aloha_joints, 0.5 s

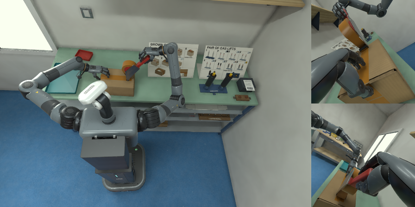R joints 41 48 7 101 116 -93 -28, 527 -184 1163, -4 51 -86, 15 85 50, 16, tips 17 28 124, 25 60 125, 6 62 125, -13 50 119. L joints 71 76 -74 102 149 -46 -71, 547 127 952, 3 -36 -93, -10 93 -36, 62, tips 17 -8 123, 27 -86 125, 6 -87 125, -16 -86 121. Torso joints 621. Base. Camera -320 -156 2044, 49 -10 -86, -5 -100 8
[1.241, 1.334, -1.294, 1.776, 2.597, -0.809, -1.238, 0.65, 0.017, -0.008, 0.123, 0.027, -0.086, 0.125, 0.006, -0.087, 0.125, -0.016, -0.086, 0.121, 0.709, 0.839, 0.131, 1.769, 2.024, -1.625, -0.489, 0.17, 0.017, 0.028, 0.124, 0.025, 0.060, 0.125, 0.006, 0.062, 0.125, -0.013, 0.050, 0.119, 0.621, 0.000, 0.000, 0.000]

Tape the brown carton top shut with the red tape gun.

[1.174, 1.302, -1.234, 1.783, 2.531, -0.794, -1.202, 0.65, 0.017, -0.007, 0.123, 0.027, -0.085, 0.125, 0.006, -0.087, 0.125, -0.016, -0.086, 0.121, 0.556, 0.803, 0.316, 1.652, 2.147, -1.690, -0.644, 0.01, 0.022, 0.060, 0.111, 0.023, 0.033, 0.113, 0.006, 0.051, 0.120, -0.013, 0.049, 0.119, 0.620, 0.000, 0.000, 0.001]
